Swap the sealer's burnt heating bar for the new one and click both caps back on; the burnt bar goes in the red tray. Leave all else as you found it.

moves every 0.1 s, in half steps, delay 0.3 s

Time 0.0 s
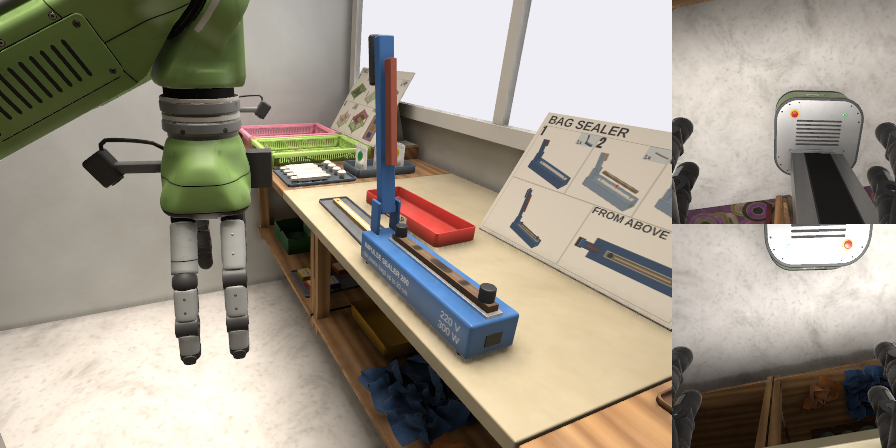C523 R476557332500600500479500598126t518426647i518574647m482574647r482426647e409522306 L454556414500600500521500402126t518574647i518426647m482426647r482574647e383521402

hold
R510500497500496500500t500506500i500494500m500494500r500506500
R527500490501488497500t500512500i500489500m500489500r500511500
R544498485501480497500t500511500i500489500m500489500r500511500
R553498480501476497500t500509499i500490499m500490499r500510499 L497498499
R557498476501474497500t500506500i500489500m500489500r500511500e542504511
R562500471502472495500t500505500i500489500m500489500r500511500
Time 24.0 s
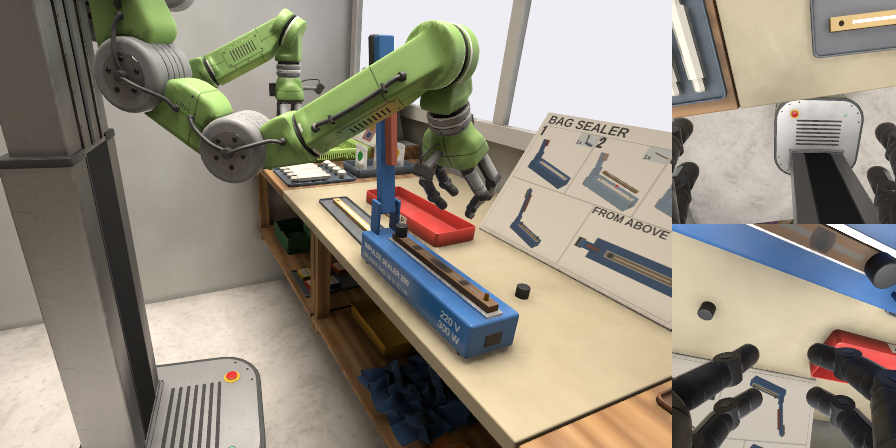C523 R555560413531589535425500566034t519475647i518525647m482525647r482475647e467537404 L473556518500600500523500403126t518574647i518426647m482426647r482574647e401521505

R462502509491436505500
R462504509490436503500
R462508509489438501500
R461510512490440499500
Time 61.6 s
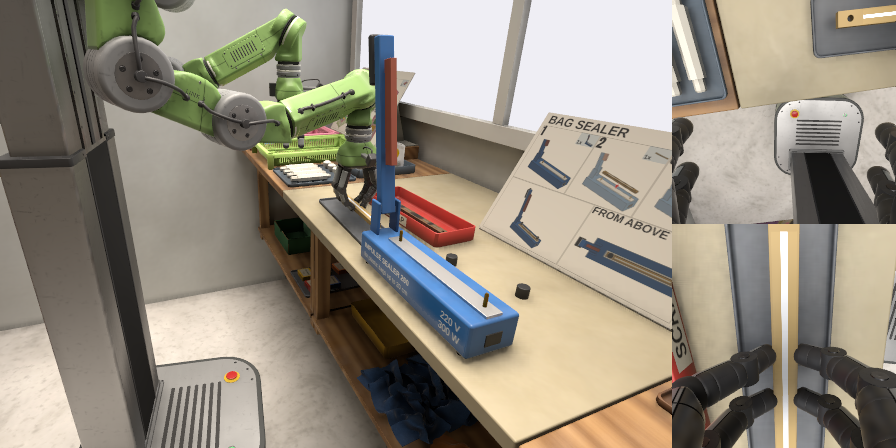C523 R515587481500600500407500463011t519488646i518515646m482514646r482487646e456532431 L473556519500600500523500403126t518574647i518426647m482426647r482574647e402521505

R515392510
R522392506
R530394497
R537396489e531414511 Le500502500
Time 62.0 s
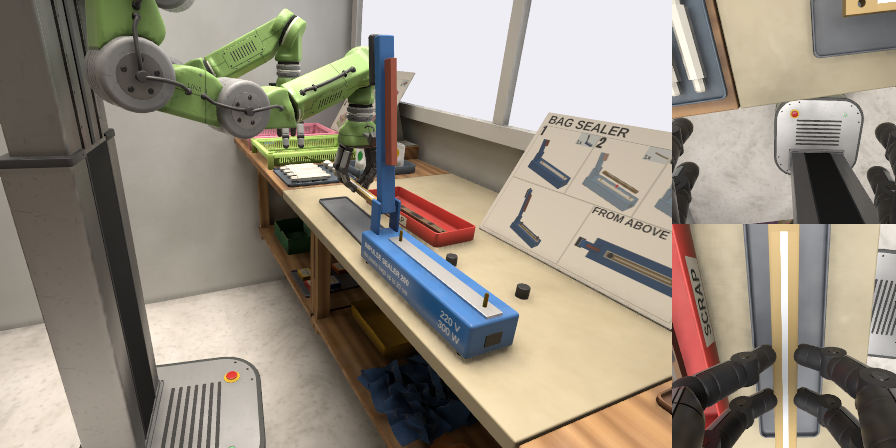C523 R516573483500600500407500463011t519488646i518515646m482514646r482487646e458526434 L472556519500600500523500403126t518574647i518426647m482426647r482574647e402521505

R543400479500498500500
R547404470
R552416458
R559420450
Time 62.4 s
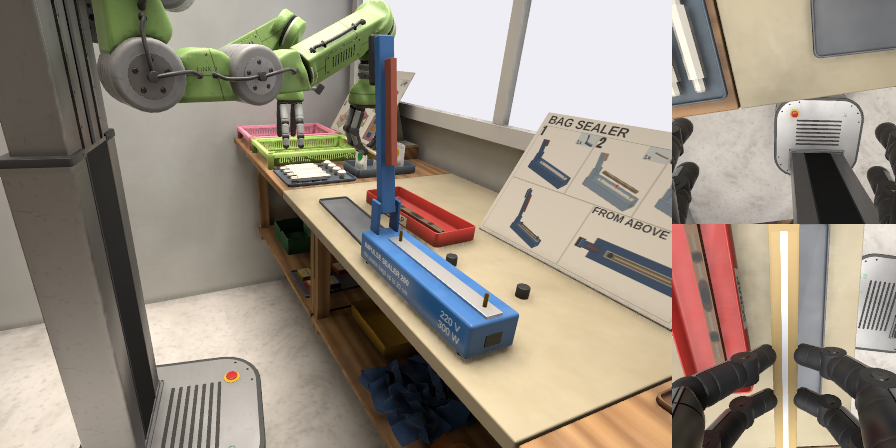C523 R521554483500600500407500463011t519488646i518515646m482514646r482487646e464511437 L472557519500600500523500403126t518574647i518426647m482426647r482574647e402521505

R561434437
R561444428
R561460419499498498500e539474475
R557472412e538488473
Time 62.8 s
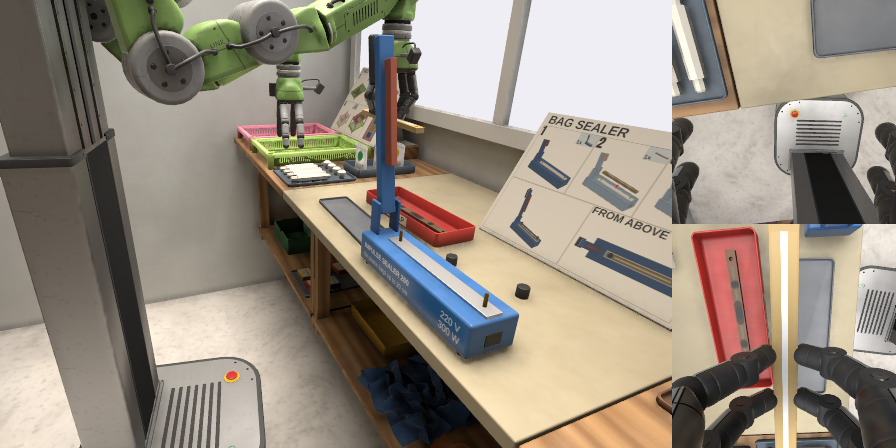C523 R533533475500600500407500463011t519488646i518515646m482514646r482487646e472496436 L472556519500600500523500403126t518574647i518426647m482426647r482574647e402521505

R552490406
R548500404
R540516401
R532524399499498498500
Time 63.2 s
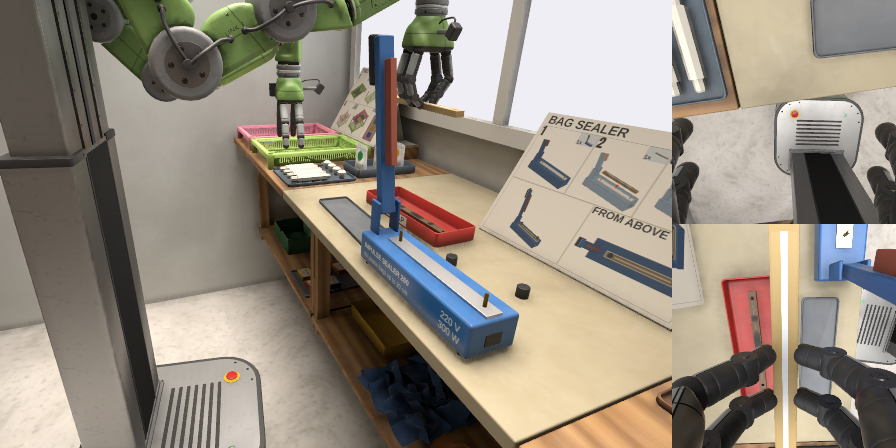C523 R546525459500600500408500462011t519488646i518515646m482514646r482487646e479489431 L473557519500600500523500403126t518574647i518426647m482426647r482574647e402522505

R524536401
R516544403
R504554407
R496560409e488538461
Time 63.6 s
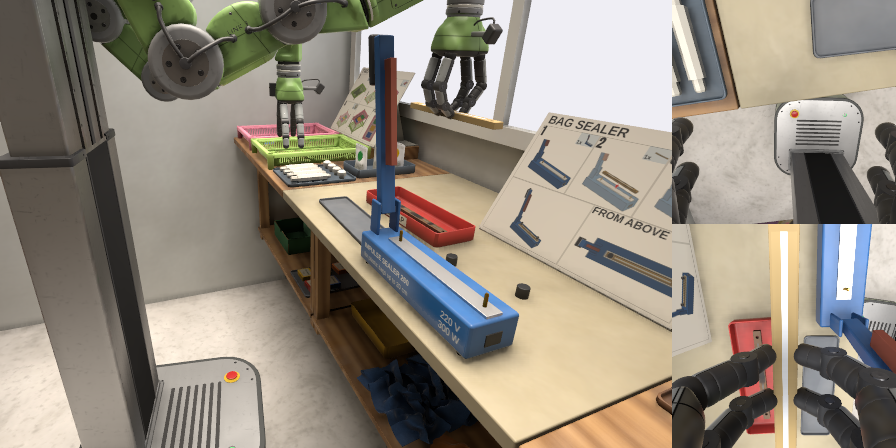C523 R555527438500600500408500461011t519488646i518515646m482514646r482487646e484490422 L473556519500600500523500403126t518574647i518426647m482426647r482574647e402522505

R487564414498498501500
R481568419
R473572426499498498500
R468574429
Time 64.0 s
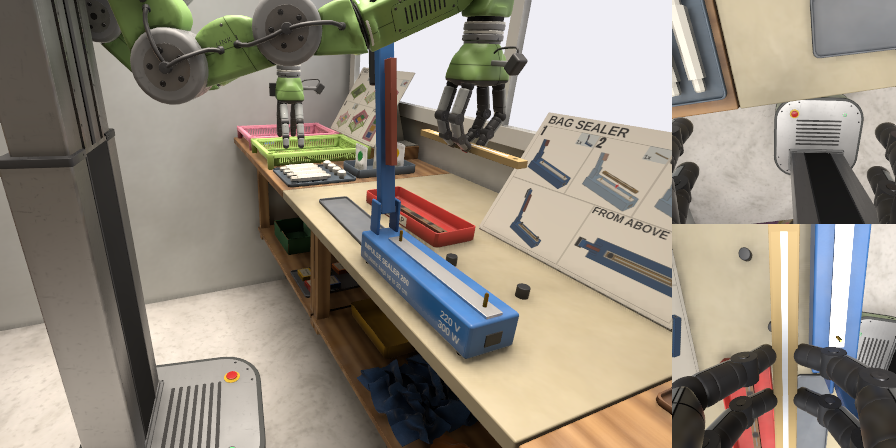C523 R557538419500600500408500461011t519488646i518515646m482514646r482487646e483498414 L473556518500600500523500403126t518574647i518426647m482426647r482574647e402521505

R461574437
R460572447
R463560461
R471544475
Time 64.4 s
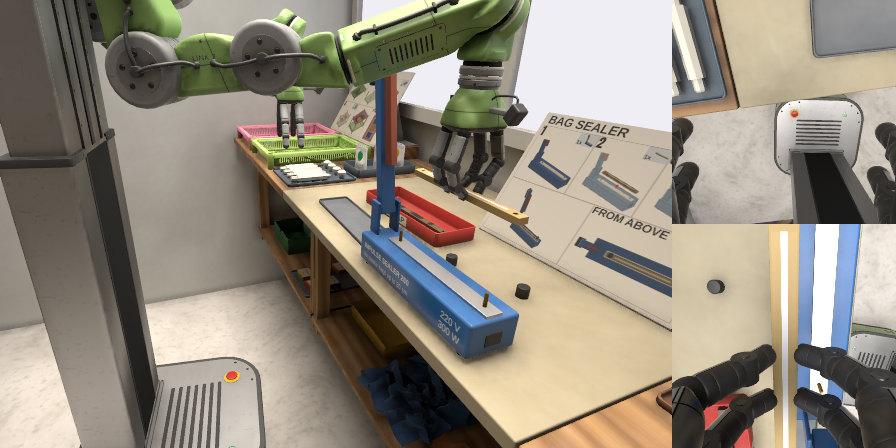C523 R552554402500600500409500460011t519488646i518515646m482514646r482487646e477508407 L473556518500600500523500403126t518574647i518426647m482426647r482574647e402521505

R482534487
R491528496
R497520499t500532480i500454466
R498514501
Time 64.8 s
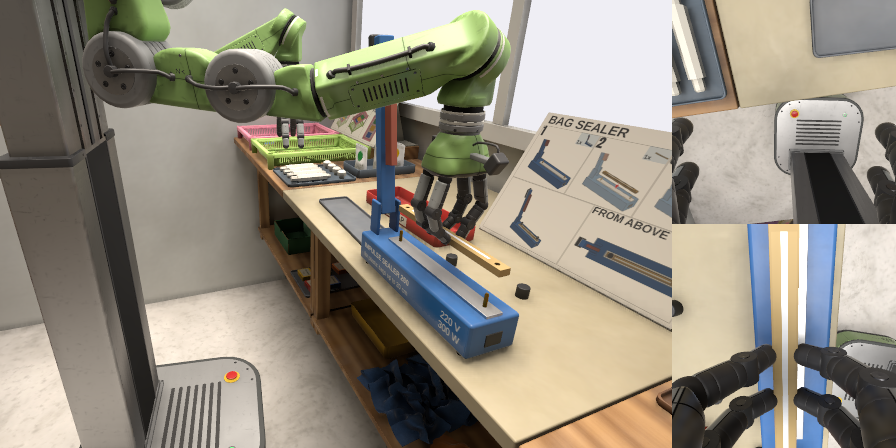C523 R545566394501600500409501460011t519488646i518515646m482514646r482487646e470516404 L473556518500600500523500403126t518574647i518426647m482426647r482574647e402521505

hold
R498500501
hold
hold
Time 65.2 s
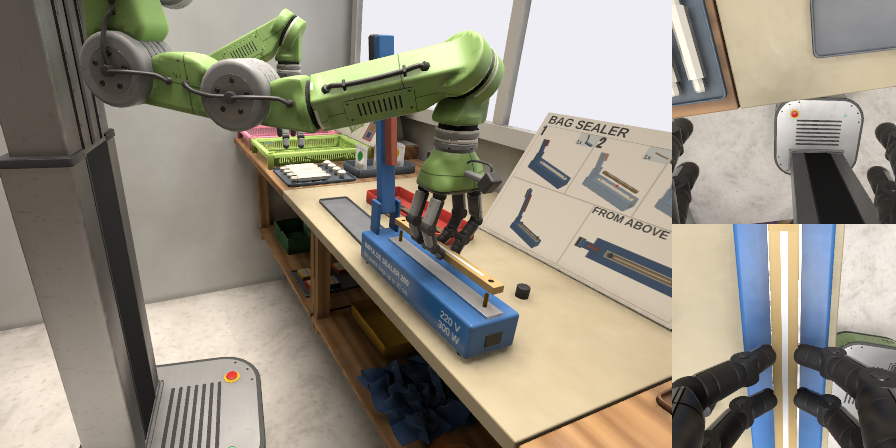C523 R544572393500600500409500460011t519488646i518515646m482514646r482487646e469519404 L473556518500600500523500403126t518574647i518426647m482426647r482574647e402521505

hold
hold
hold
R496498502
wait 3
R498500501500498500500
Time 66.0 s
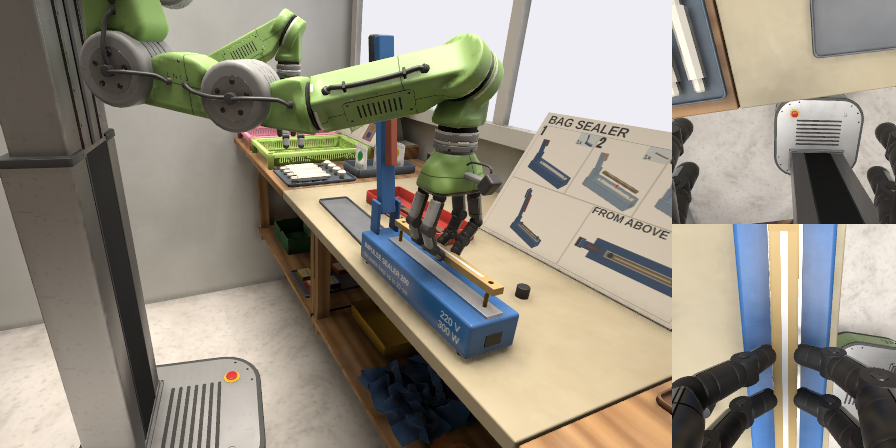C523 R544572393500600500409500460011t519488646i518515646m482514646r482487646e468519404 L473556518500600500523500403126t518574647i518426647m482426647r482574647e402521505

R498504501
R498508501
R497510499
R497512499
R496514502
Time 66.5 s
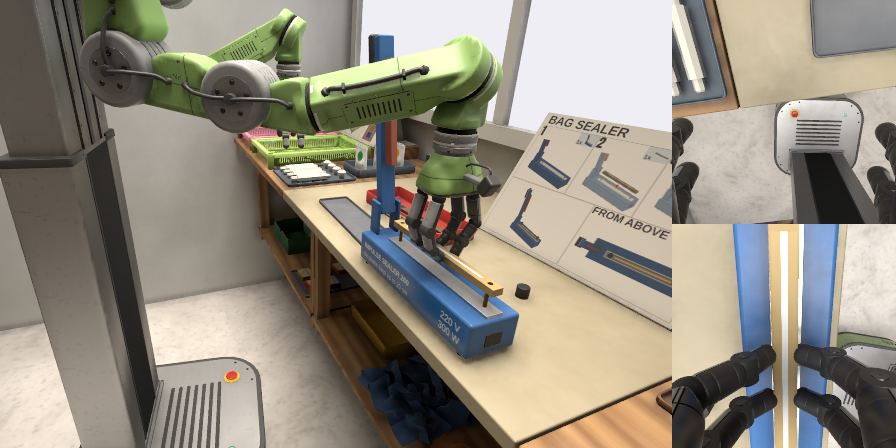C523 R544573393500600500409500459011t519488646i518515646m482514646r482487646e468519405 L473556518500600500523500403126t518574647i518426647m482426647r482574647e402521505

R498514501
R498512501
R497512499
R498512501
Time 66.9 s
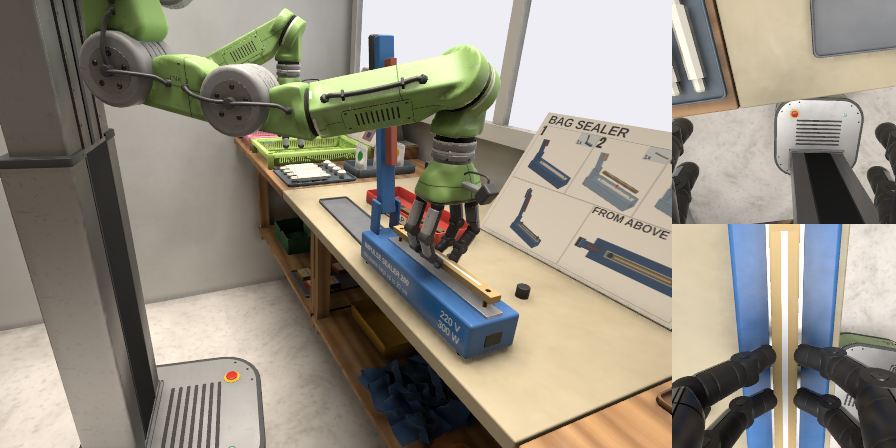C523 R544576393500600500409500459011t519488646i518515646m482514646r482487646e468521405 L472556518500600500523500403126t518574647i518426647m482426647r482574647e402521505

hold
R498500501500500500500
hold
hold
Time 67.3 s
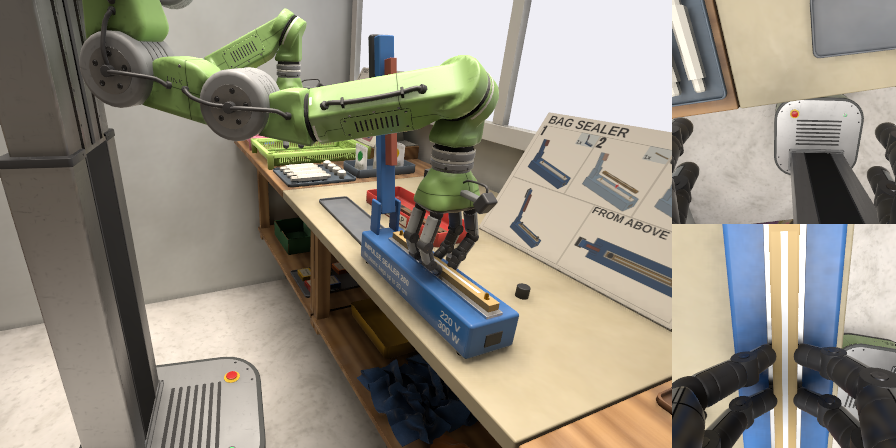C523 R544579393500600500409500459011t519488646i518515646m482514646r482487646e468522405 L473556518500600500523500403126t518574647i518426647m482426647r482574647e402521505

R498500501t500517492i500473487m500474487r500525488
R498502501t500499500i500499500m500499500r500501500
Ri500501500m500501500r500499500
Rt500499500i500501500m500501500r500499500
Rt500499500i500501500m500501500r500499500
R497500499t500498500i500502500m500502500r500498500
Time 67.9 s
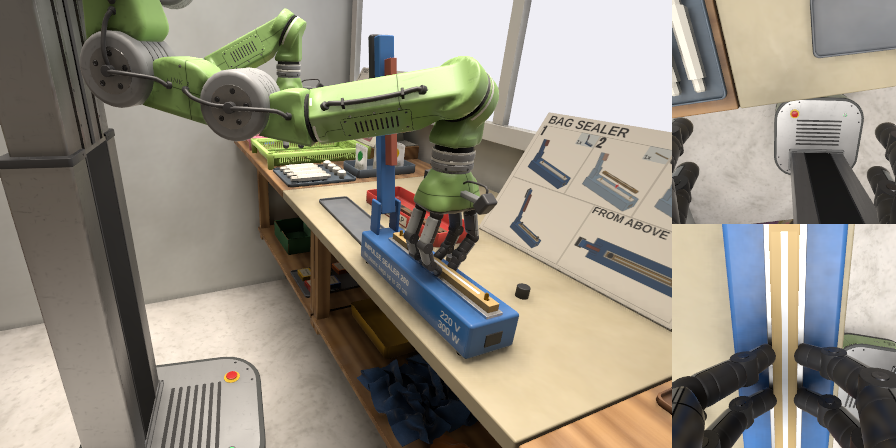C523 R544579393500600500409500459012t519487646i518515646m482514646r482487646e468522405 L473556518500600500523500403126t518574647i518426647m482426647r482574647e402521505

R497486499t500491500i500508500m500509500r500491500
R498470501t500491500i500510500m500510500
R500462504i500506500m500507500
R504464512503500501500m500502500r500497500
R517468536506500503500
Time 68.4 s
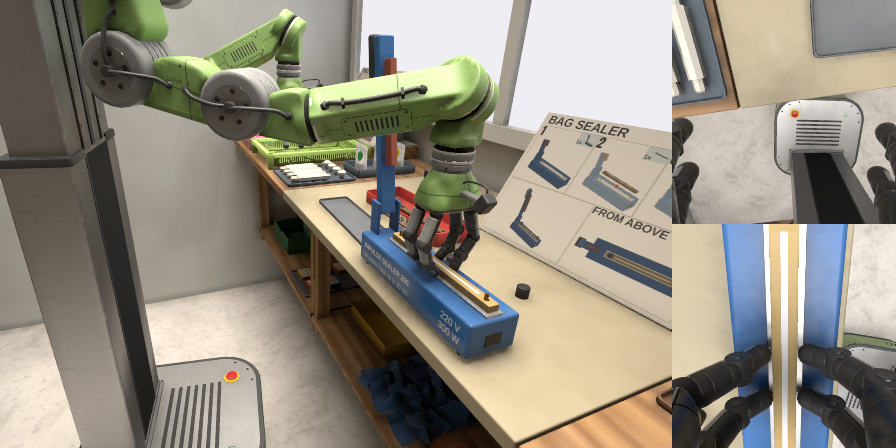C523 R544578393500600500409500459021t519482647i518519647m482519647r482482647e468522405 L473556518500600500523500403126t518574647i518426647m482426647r482574647e402522505

R532474560510500506500
R543488579516502509500
R546504589521502509500
R540524587523502508500
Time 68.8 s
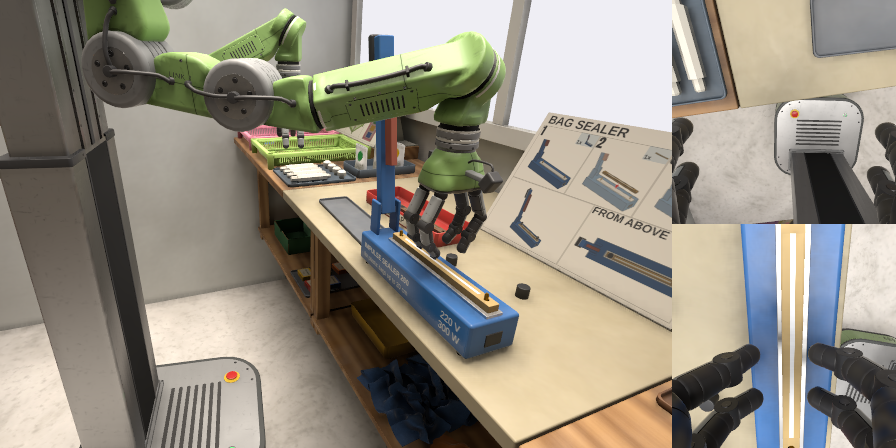C523 R546571397499600502409500459034t519476646i518526647m482525647r482476647e471518405 L472556518500600500523500403126t518574647i518426647m482426647r482574647e402521505

R531540579522502506500
R524550569519500506500
R517550561516500505500
R511540546513502502500
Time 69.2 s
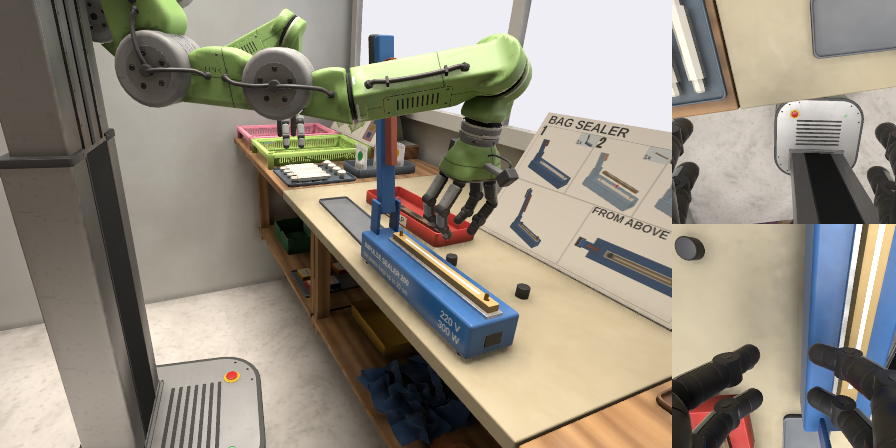C523 R555572414492599515408499460034t519475646i518526647m482525647r482475647e483515408 L473556518500600500523500403126t518574647i518426647m482426647r482574647e402522505

R506528528
R500516513
R498504505
hold
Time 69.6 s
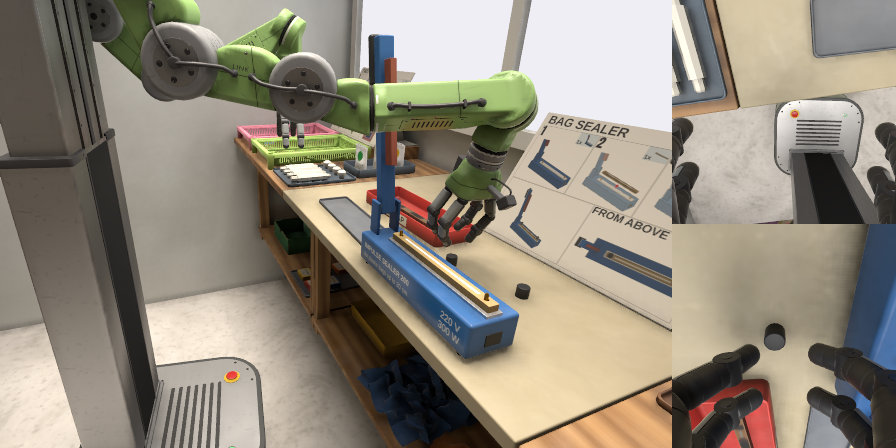C523 R559580426487596525409498460034t519475646i518526647m482525647r482475647e490516410 L473556518500600500523500403126t518574647i518426647m482426647r482574647e402522505

hold
R498512501
R498524505502500499500
R496530509
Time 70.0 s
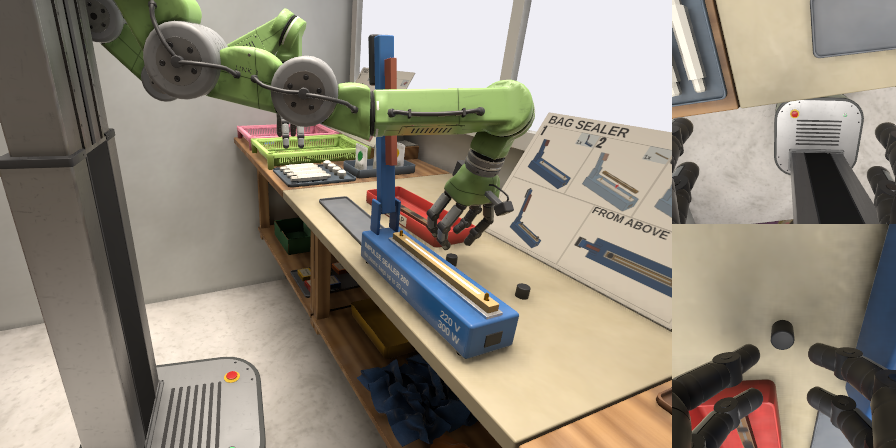C523 R560583429488596526408500460034t519475646i518526647m482525647r482475647e490517411 L472556518500600500523500403126t518574647i518426647m482426647r482574647e402521505

R495526507
R494520506
R494516506
R496514505
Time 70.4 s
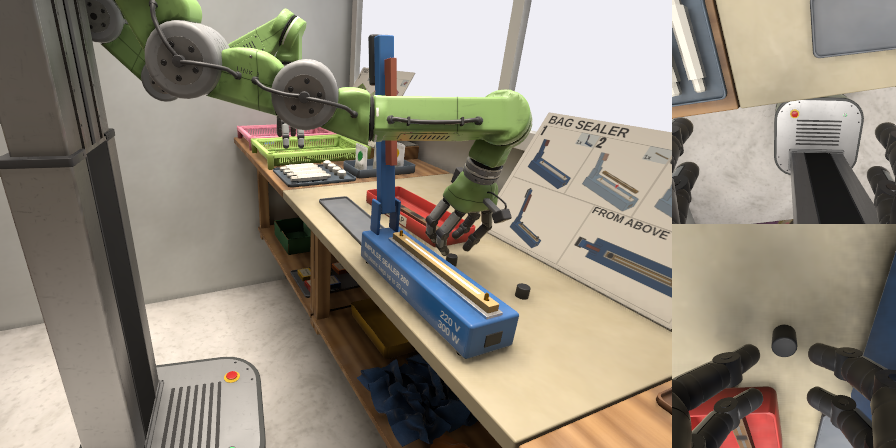C523 R560588430488595527408500460034t519475646i518526647m482525647r482475647e490519411 L473556518500600500523500403126t518574647i518426647m482426647r482574647e402521505

R497512504
hold
hold
hold
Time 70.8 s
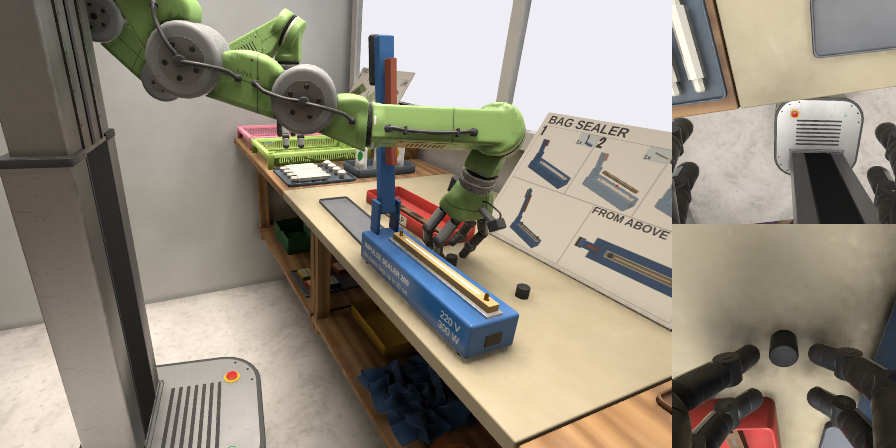C523 R559591431488596527408500460034t519475646i518526647m482525647r482475647e490521412 L473556518500600500523500403126t518574647i518426647m482426647r482574647e402521505

hold
R497500499t500505500i500494500m500494500r500506500
R496502500t500510500i500489500m500489500r500510500
Rt500508497i500488496m500488496r500512496
Rt500501500i500499500m500499500r500501500
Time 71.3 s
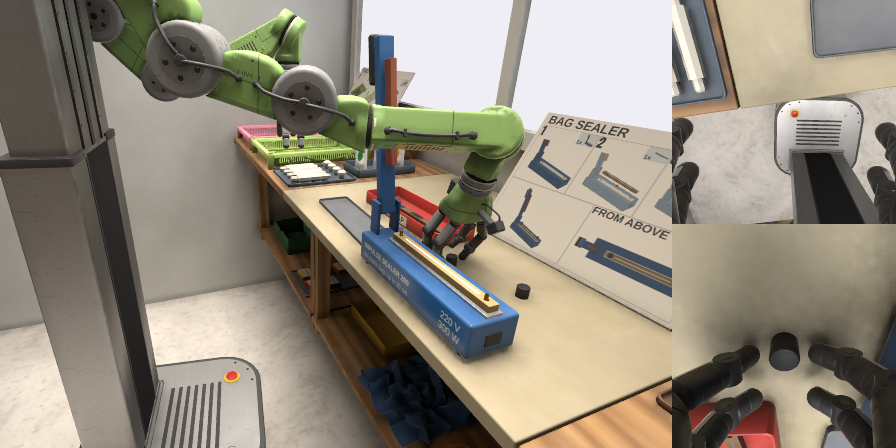C523 R559593431488596527408500460034t519475646i518526647m482525647r482475647e490521412 L473556518500600500523500403126t518574647i518426647m482426647r482574647e402521505

Rt500499500i500501500m500498500r500502500
Rt500513496i500483494m500485495r500515495
Rt500525488i500464481m500466482r500534482
R497496499t500533481i500455470m500460471r500540471
